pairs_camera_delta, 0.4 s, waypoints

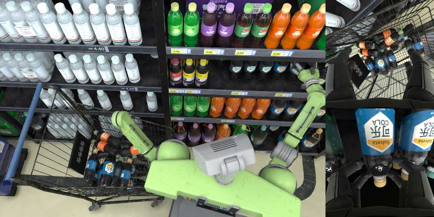R 719 -258 1460, -5 -84 53, -100 8 3, 54, tips 18 -37 146, 18 33 145, -18 19 146, -18 -21 146. L -217 122 1636, -4 27 96, 81 58 -13, 126, tips 18 73 147, 18 -73 147, -18 -73 146, -18 73 146. Base. Camera 2432, -5 -46 -88

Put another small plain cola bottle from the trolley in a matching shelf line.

R: position x=+1 y=+1 z=+2 rotation rx=-0.2 ry=-0.2 rz=+0.1 grip=-15 thumb thumb_x=+0 thumb_y=+35 thumb_z=-12 index index_x=+0 index_y=-50 index_z=-27 middle middle_x=+0 middle_y=-40 middle_z=-22 ring ring_x=+0 ring_y=+42 ring_z=-23 | L: position x=-25 y=+18 z=-19 rotation rx=+9.3 ry=+0.8 rz=-24.0 thumb thumb_x=+0 thumb_y=+0 thumb_z=+0 index index_x=+0 index_y=+0 index_z=-1 middle middle_x=+0 middle_y=+0 middle_z=+0 ring ring_x=+0 ring_y=-1 ring_z=+0 | base forward=+0 left=+0 turn_left=+0.0
